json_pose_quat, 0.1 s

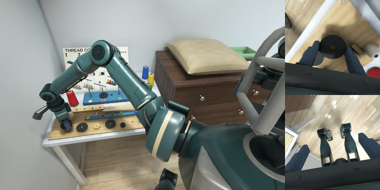R 352 -21 1063, 0 0 -100, 0 -100 0, 110. L -14 709 816, 0 1 -100, 36 93 1, 57. Base. Camera -216 168 1417, 66 35 -66, 50 -87 4
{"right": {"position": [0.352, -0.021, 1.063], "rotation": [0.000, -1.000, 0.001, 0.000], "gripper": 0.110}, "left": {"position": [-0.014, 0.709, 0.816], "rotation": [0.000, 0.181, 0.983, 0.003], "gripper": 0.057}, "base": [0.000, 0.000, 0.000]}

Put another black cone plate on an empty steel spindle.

{"left": {"position": [0.026, 0.720, 0.839], "rotation": [0.000, 0.224, 0.975, 0.003], "gripper": 0.051}}
